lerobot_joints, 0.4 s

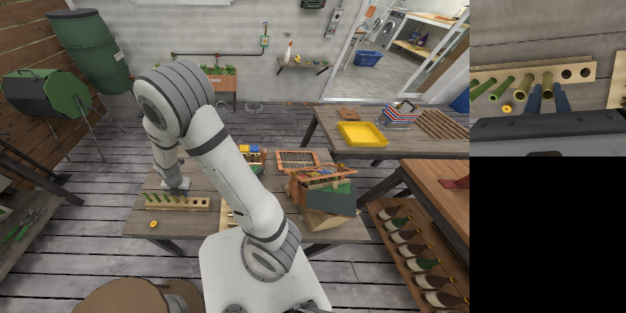R joints -38 31 125 0 24 57, 394 262 111, 0 0 -100, -32 -95 0, 21. Torso joints 562. Base. Head -17 50. Camera -2 128 789, 62 -19 -76, -29 -96 0
{"j1.pos": -38.1, "j2.pos": 30.9, "j3.pos": 124.8, "j4.pos": 0.0, "j5.pos": 24.3, "j6.pos": 56.8, "grip.pos": 19, "t1.pos": 562.0, "forward.pos": 0.0, "left.pos": 0.0, "turn_left.pos": 0.0, "pan.pos": -17.2, "tilt.pos": 49.7}

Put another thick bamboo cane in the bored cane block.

{"j1.pos": -35.8, "j2.pos": 22.8, "j3.pos": 124.7, "j4.pos": 0.1, "j5.pos": 32.5, "j6.pos": 54.4, "grip.pos": 14, "t1.pos": 562.0, "forward.pos": 0.0, "left.pos": 0.0, "turn_left.pos": 0.0, "pan.pos": -17.1, "tilt.pos": 49.7}
